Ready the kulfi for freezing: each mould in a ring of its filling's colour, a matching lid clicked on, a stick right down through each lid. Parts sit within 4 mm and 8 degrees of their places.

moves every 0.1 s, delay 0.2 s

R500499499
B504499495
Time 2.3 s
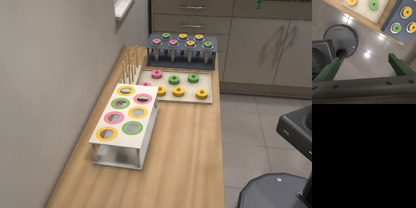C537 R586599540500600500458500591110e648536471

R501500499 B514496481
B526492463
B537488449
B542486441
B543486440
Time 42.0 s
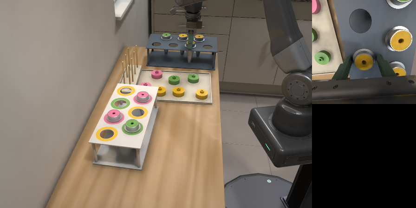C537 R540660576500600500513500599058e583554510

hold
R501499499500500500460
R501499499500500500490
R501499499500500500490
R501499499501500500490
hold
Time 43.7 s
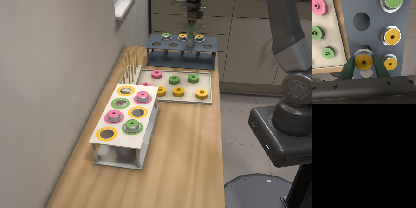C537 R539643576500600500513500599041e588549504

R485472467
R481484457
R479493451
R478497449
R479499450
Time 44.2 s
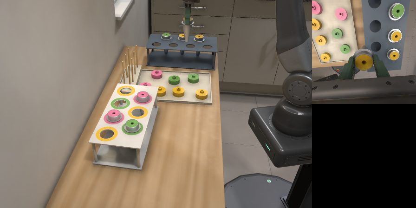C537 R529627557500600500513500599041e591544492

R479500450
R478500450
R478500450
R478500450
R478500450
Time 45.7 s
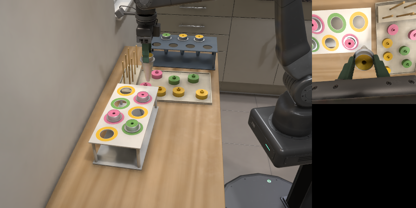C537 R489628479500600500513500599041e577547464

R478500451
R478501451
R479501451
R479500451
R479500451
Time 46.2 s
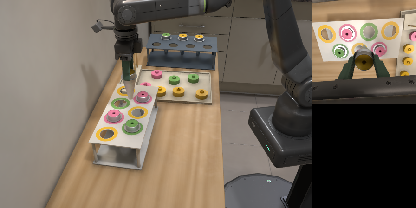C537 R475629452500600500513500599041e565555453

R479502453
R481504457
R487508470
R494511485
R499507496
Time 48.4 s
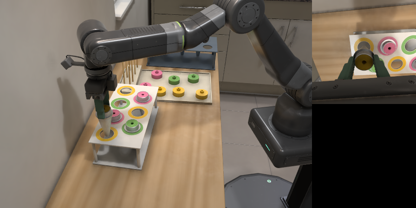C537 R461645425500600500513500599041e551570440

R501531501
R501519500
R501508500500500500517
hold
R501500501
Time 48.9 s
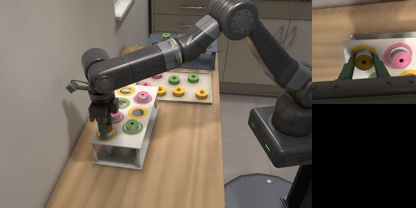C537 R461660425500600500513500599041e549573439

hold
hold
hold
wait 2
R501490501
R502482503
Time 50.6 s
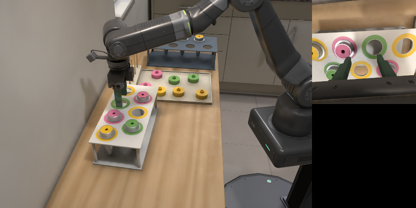C537 R473653466500600500513500599058e559559459

R513498552
R514499553
R514499553
R514499552
R514499552
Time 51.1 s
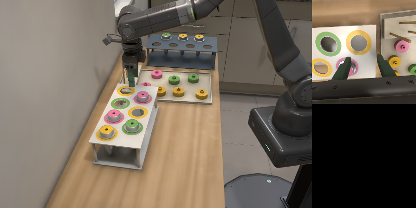C537 R481652492500600500513500599058e563555472

R514499552
R514499552
R514499552
R514499553
R513499552
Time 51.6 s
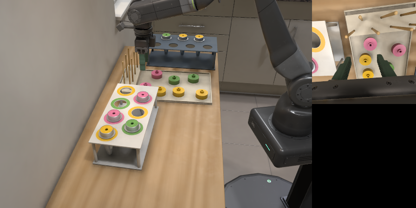C537 R489652521500600500513500599058e565555485

R514498552
R514498552
R514499552
R514499551
R514499552
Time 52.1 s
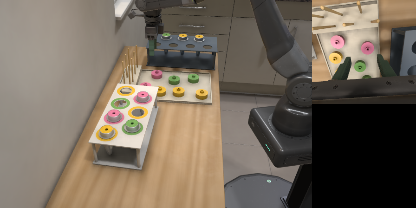C537 R499652553500600500513500599058e566559499

R514499552
R514499552
R514498551
R513498550
R512499547
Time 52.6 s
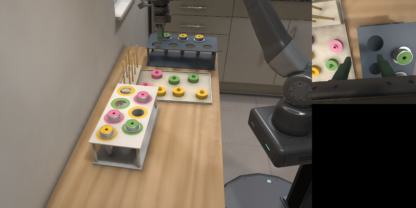C537 R507652579500600500513500599058e566567514

R510499536
R507499522
R504499510
hold
hold
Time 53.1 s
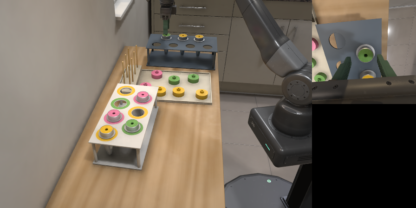C537 R512652599500600500513500599058e566575525

hold
hold
hold
R501498497
hold
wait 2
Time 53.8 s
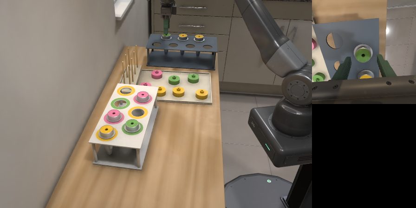C537 R512652598500600500513500599058e566575524

R501506499
R501512499
R501515499
R501514499
R501511499
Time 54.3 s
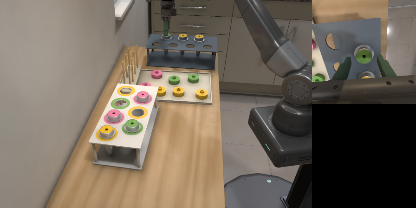C537 R512655598500600500513500599058e565576525

R501507499
hold
hold
R501499499500500500460
R501499499500500500460
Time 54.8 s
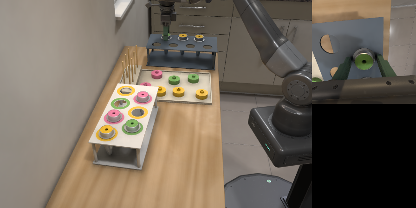C537 R512660598500600500513500599058e564576525

R501499500500500500460
hold
R501499499500500500460
hold
hold
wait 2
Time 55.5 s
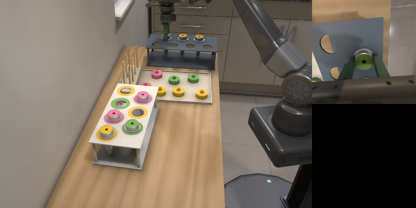C537 R512660598500600500513500599041e564577525

hold
R501491499
R501481499
R501467499
R501455499
R501449496
R499451490
R496462479
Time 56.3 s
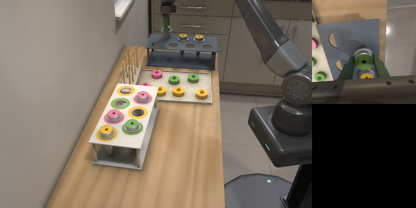C537 R512644598500600500513500599041e566573523

R492474468
R490486458
R488494451
R487498449
R487500449
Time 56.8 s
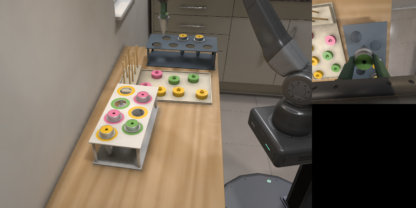C537 R506629579500600500513500599041e568563511

R488501449
R488500449
R487500449
R487501449
R488500449
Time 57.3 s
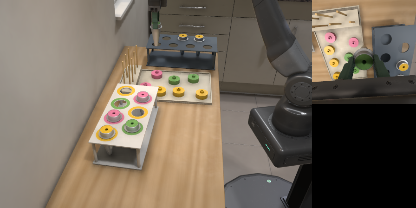C537 R498630555500600500513500599041e569556496

R488500449
R487500449
R487501449
R488501450
R488500450
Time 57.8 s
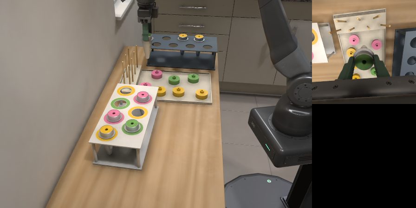C537 R489631527500600500513500599041e569553483

R488500449
R487501449
R487501449
R488501449
R488501449
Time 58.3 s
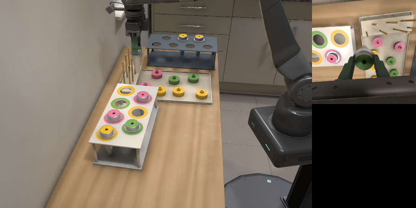C537 R480632499501600500513500599041e566553472

R487500450
R488500452
R489501455
R492500466
R495500478
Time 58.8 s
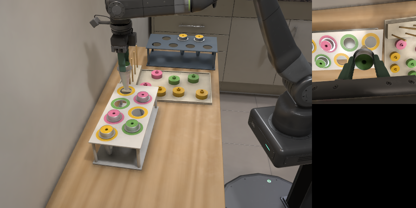C537 R471633472501600500513500599041e561557461

R498499490
hold
hold
hold
hold
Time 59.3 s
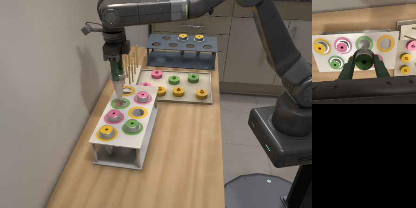C537 R468633464500600500513500599041e559558459

hold
R502499501
hold
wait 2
R501511500
R500524500
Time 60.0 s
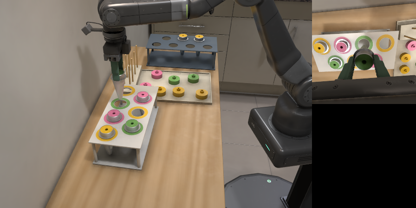C537 R468634464500600500513500599041e560558459

R500536500
R501542500
R501542500
R501536500
R501524500
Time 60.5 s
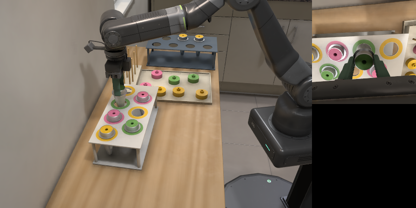C537 R468655464501600500513500599041e555562458

R501511500500500501517
R501504500
hold
hold
hold
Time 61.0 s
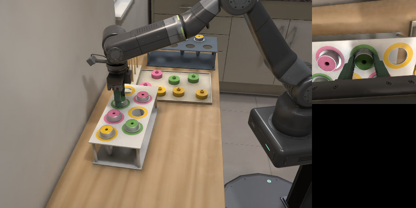C537 R468660464500600500513500599049e553564458

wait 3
R502491501
R503482503
R507481514
R513485528
R518491541
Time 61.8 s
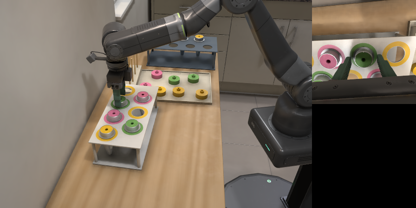C537 R469655467500600500513500599058e556561459

R521496548
R523499550
R523499550
R523499550
R522499550
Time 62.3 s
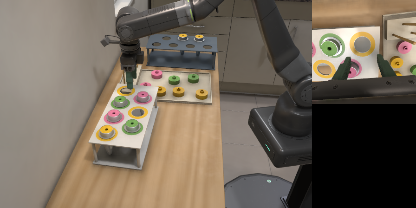C537 R482653492500600500513500599058e563555470

R522499550
R523499550
R523499550
R523499550
R522498550
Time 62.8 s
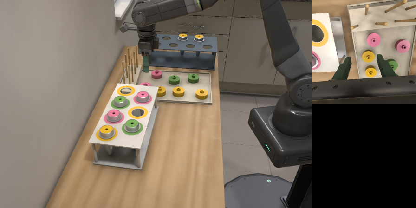C537 R494652517500600499513501599058e569552482

R522498550
R523499550
R523499550
R523499549
R523499549
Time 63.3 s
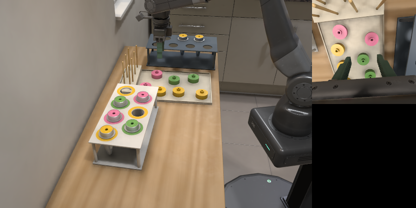C537 R507652544500600499513501599058e573553495

R523499549
R523499549
R523499550
R522499550
R522498548
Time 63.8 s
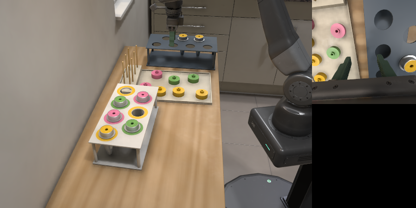C537 R521652572500600499513501599058e576557508

R521499545
R516499534
R510499521
R505499509
hold
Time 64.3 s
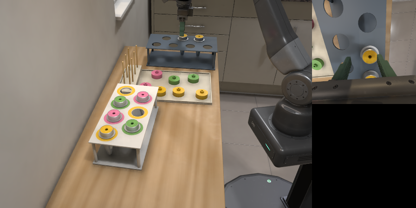C537 R532652595500600499513501599058e578563520

hold
hold
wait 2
R500499498
hold
hold
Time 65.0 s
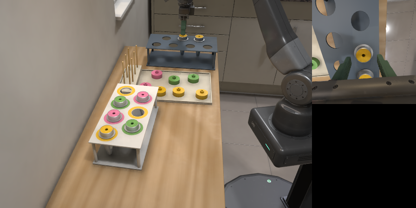C537 R532652596500600500513500599058e578563521

hold
R501505499
R501512499
R500515499
R501514499
R501511499
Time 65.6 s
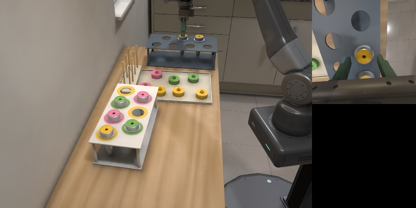C537 R532656596500600500513500599058e577564522

R501506499
R501502499
hold
hold
R500499500500500500460
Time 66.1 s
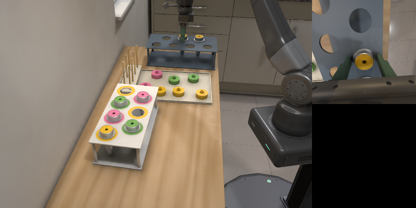C537 R532660596500600500513500599058e576565522

R500499499500500500460
R501499499500500500460
hold
R501499499500500500460
R501499499500500500490
R501499499500500500490
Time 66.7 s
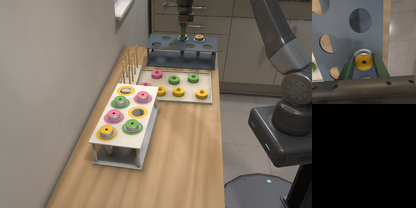C537 R532660596500600500513500599041e576565522

R501499499500500500490
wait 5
R501491499
R501481499
R501466499
R501455499
R500450496
R498451489
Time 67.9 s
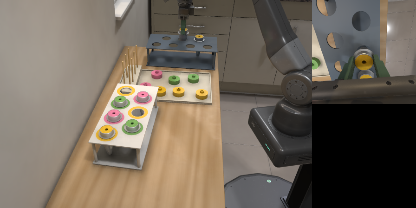C537 R532647596500600500513500599041e579562520

R494462477
R491474466
R489486456
R488494451
R487498449
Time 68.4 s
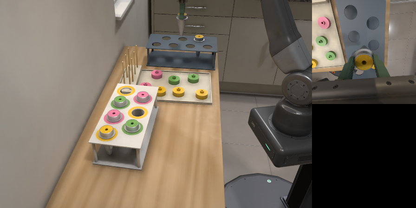C537 R528629582500600500513500599041e582554508

R486498449
R486498448
R487499448
R487499449
R487499449
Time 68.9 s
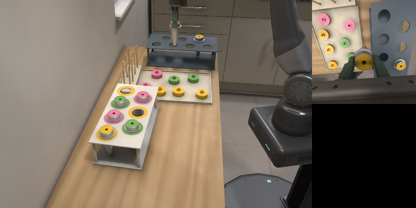C537 R518629554500600500513500599041e584547493

R487499449
R487499449
R487500449
R487499449
R487499449
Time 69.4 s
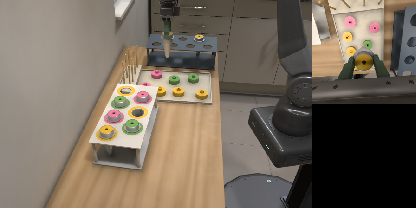C537 R509629526500600500513500599041e585544481

R487499449
R487499449
R487499449
R487499449
R487499449
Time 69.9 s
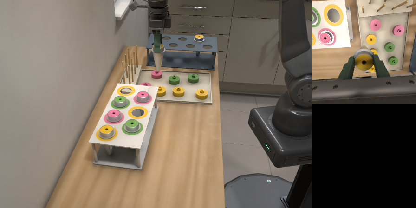C537 R500629499500600500513500599041e584544472

R487499449
R487499449
R487499449
R487500450
R488501452
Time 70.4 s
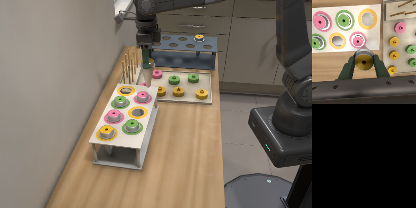C537 R490629470500600500513500599041e579546462

R489503457
R493507471
R497511485
R499507495
hold
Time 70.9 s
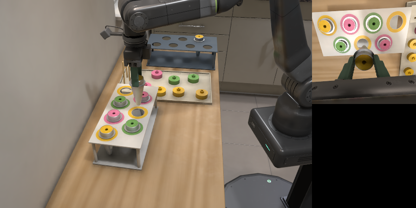C537 R484633452500600500513500599041e574549455

hold
hold
hold
R502499501
R502499502
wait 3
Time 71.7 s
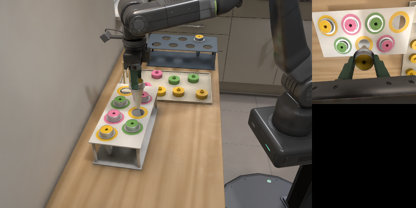C537 R484633452500600500513500599041e573549455

R501510500
R500523500
R500536500
R501543500
R501542500
